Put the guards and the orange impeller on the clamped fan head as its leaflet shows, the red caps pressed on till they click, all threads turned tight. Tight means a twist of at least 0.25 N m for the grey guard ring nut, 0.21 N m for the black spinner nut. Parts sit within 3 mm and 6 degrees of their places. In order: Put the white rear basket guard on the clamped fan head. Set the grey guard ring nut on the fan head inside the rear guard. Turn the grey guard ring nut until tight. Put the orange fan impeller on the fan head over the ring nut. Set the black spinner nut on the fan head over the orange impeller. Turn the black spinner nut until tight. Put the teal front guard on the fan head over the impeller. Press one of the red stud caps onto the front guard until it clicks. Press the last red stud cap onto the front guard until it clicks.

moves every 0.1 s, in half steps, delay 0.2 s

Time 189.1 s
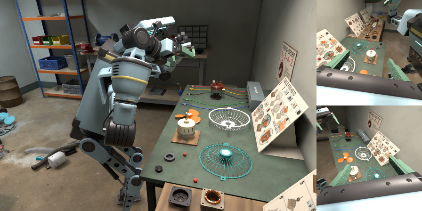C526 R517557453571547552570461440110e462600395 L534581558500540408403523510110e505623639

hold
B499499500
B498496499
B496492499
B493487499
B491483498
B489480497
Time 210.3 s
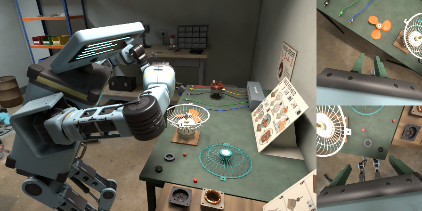C526 R497618446500600501511501401110e485574370 L488615557542591502505501400030e412590605

R504522501500500500460
R510548502500500502460
R514574501498500502460
R518590502500500500473
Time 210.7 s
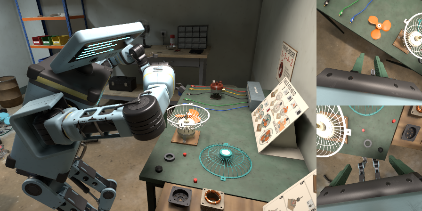C526 R497620446500600500511500401108e485574370 L488615557542591502505501400030e412590605

R520600502
R520600502e507546507
R518600502498500500500
R516590501
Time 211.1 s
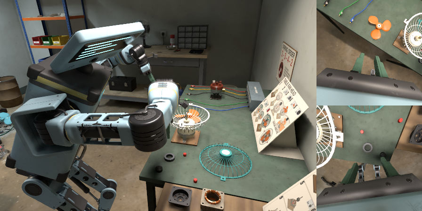C526 R501638447499600500511500401066e487585370 L488615557542591502505501400030e412590605

R510572500
R504550499
R500526500
hold
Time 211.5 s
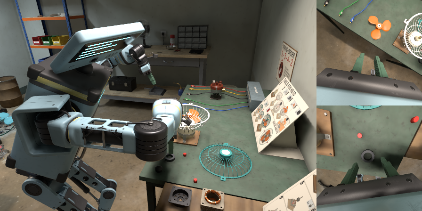C526 R504659447499600499511499401066e488595372 L488615557542591502505501400030e412590605

hold
hold
hold
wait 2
R499520504500500498500
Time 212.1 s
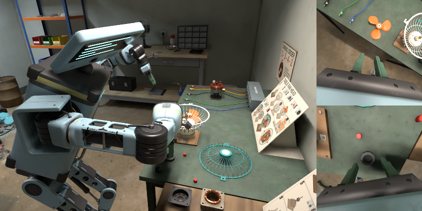C526 R504661447499600499511499401066e488596372 L488615557542591502505501400030e412590605

R499540506
R499548506
R499542504
R500524500
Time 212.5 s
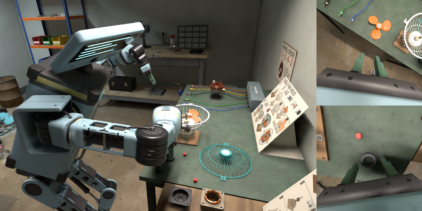C526 R504667448500600500511500401066e488598373 L488615557542591502505501400030e412590605

R500508500
hold
R500500500502498500460
R500500500500498500460
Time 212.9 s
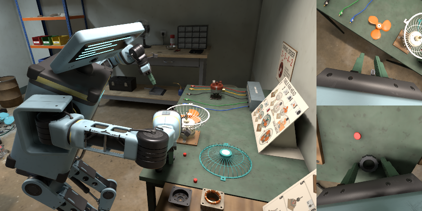C526 R504671448500600500511500401066e488602374 L488615557542591502505501400030e412590605

R500500500500500500460
R500500500500500500460
R500500500500500500490
R500500500500500500490
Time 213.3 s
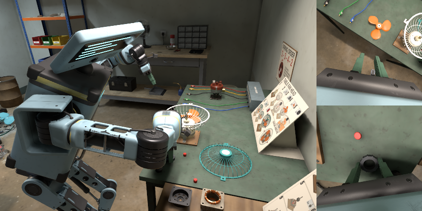C526 R504671448500600500511500401049e488602374 L488615557542591502505501400030e412590605

R500500500500500500490
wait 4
R500476500
R500450500
R500430502500488500500
R500422502500474500500e501452496
R500414500500462500500
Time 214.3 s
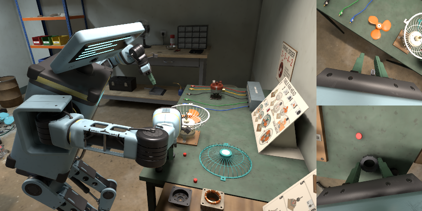C526 R504666448500600500512500401049e488599373 L488615557542591502505501400030e412590605

R500414500500452500500
R500416500500448500500
R502414502500448500500
R505418503498448502500
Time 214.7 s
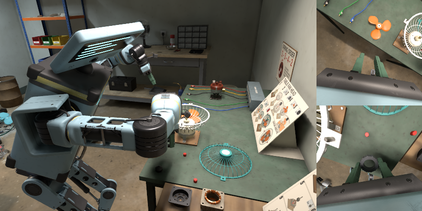C526 R504646448501600501543500410049e488587372 L488615557542591502505501400030e412590605

R511426508498448500500
R521440516500448500500
R534454525500448500500
R550470534498448500500
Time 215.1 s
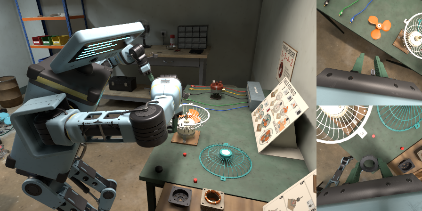C526 R506629449501600500575500433049e488580375 L488615557542591502505501400030e412590605

R561482543498448500500
R568490546500448498500 L500500500
R568494546500450498500
R563496543500454498500
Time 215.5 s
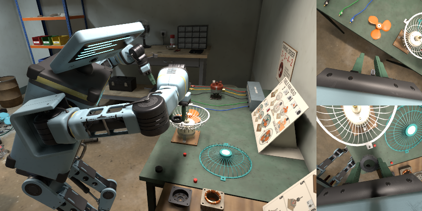C526 R515623456499600500593501463049e490578384 L488615557542591503505501400030e412590605

R554496537500460498500
R540498526500472498500
R526498515498482498500
R513498507
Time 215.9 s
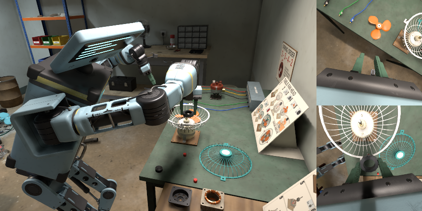C526 R528622465499600500600501496049e491579399 L488615557542591503505501400030e412590605

R504500503500498498500
hold
hold
hold
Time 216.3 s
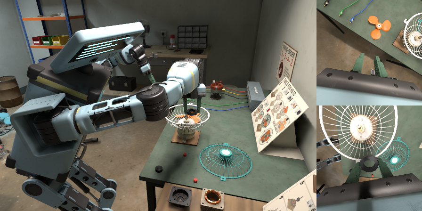C526 R531621468500600500600500505049e490578403 L488615557542591502505501400030e412590605

B500505504
B500513510
B500521516
B500526519
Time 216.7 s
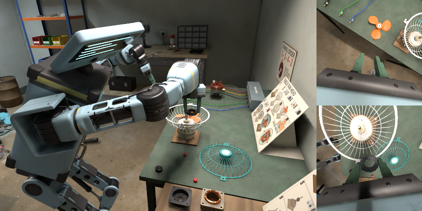C526 R532622468500600500600500505049e490579404 L488615557542591503505501400030e411590606

B500526519
B500520515
B500512509
hold
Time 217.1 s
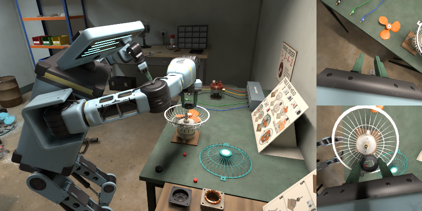C526 R530622487500600500599500510049e493579419 L482615573542591505510500401030e403590617

hold
hold
hold
hold
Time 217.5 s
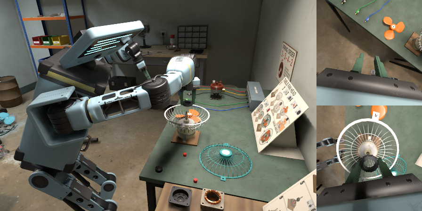C526 R530622491500600500599500512049e493579424 L480615577542591505512500401030e400590620

hold
hold
R498522502
R495546503
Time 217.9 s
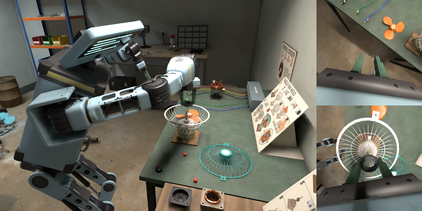C526 R530622491500600500599500512049e493579424 L480615577542591505512500401030e400590620

R495564503500498500500
R495570503
R495560503
R498544502
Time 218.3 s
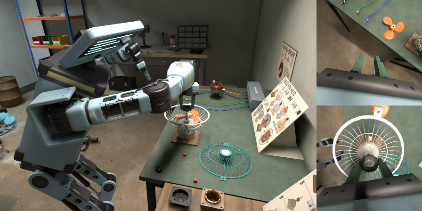C526 R529630492500600500599500512049e494583423 L480615577542591505512501401030e400590620

R500524500
hold
R500500500
hold
